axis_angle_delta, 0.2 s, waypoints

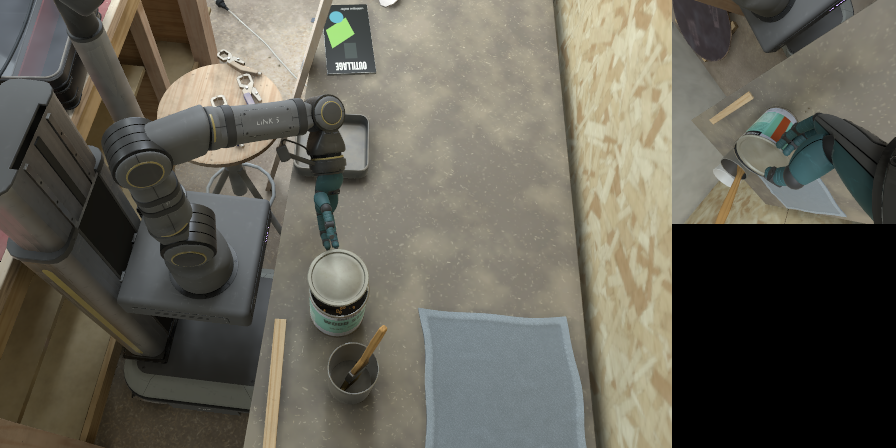R 335 -19 145, 26 -97 0, 1 0 -100, 28, tips 12 19 104, 18 60 105, 3 59 105. Camera 365 -435 1015, -2 46 -89, 99 11 3

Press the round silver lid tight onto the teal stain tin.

position: 0.2 -0.7 0.0; rotation: -0.74 0.59 0.30 0.1; gripper: 2.8; thumb: 0.0 0.0 0.0; index: 0.0 0.0 0.0; middle: 0.0 0.0 0.0
